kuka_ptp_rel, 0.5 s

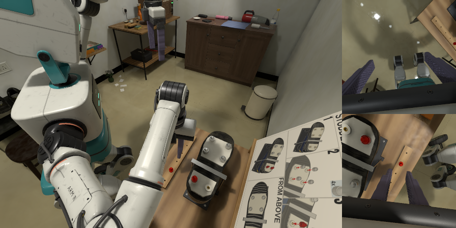R joints 118 66 -92 117 -69 105 -3, 363 -297 176, 0 0 -100, -83 56 0, 35. L joints 154 4 -134 58 -22 104 -143, 433 81 387, 0 0 -100, 0 -100 0, 128. Torso joints 206. Base. Camera 251 -575 660, 25 67 -70, 93 -36 0

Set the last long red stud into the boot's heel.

R: PTP_REL {A1 -9.23, A2 1.66, A3 -0.97, A4 6.06, A5 -7.36, A6 -7.17, A7 -52.63}
L: PTP_REL {A1 0.03, A2 0.12, A3 -0.02, A4 0.44, A5 -0.02, A6 -0.32, A7 0.08}
SET_torso({t1 1.5})
